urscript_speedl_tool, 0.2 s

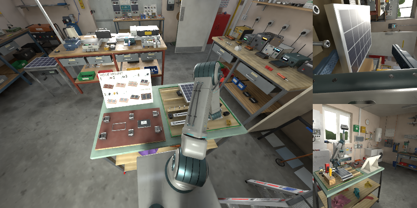R 350 630 615, -15 27 95, -4 -96 26, 110. Base. Camera 737, 0 76 65, 100 0 0

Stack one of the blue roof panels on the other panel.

speedl(in_tool([0.001, -0.004, -0.092, 0.00, 0.00, 0.00]), a=5)
rq_move(1)
set_base([0.000, 0.000, 0.00])
